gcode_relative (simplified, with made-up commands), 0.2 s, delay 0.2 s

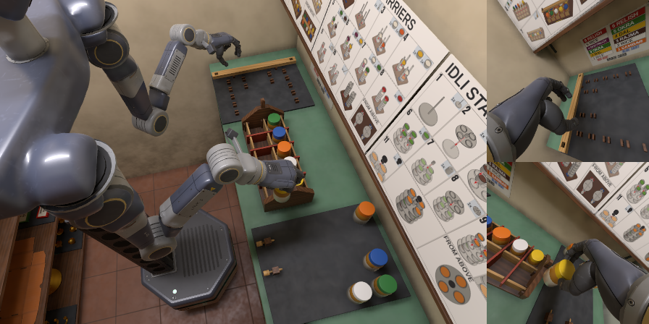R 449 -137 226, 14 0 -99, 99 1 14, 40, tips 15 20 124, 24 75 125, 6 76 125, -10 42 56, -22 42 50. L 424 457 191, 26 5 -96, -84 -47 -25, 45, tips 15 -17 124, 24 -77 125, 6 -77 125, -10 -41 66, -22 -39 59. Base. Camera 308 -485 944, 6 52 -85, 97 -22 -6

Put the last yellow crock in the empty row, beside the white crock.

T1 G91 G1 X9.1 Y44.5 Z-6.8 A-0.1 B-0.1 C-0.1 S25.3
T2 G91 G1 X0.3 Y0.2 Z-0.2 A0.0 B0.0 C0.0 S45.3
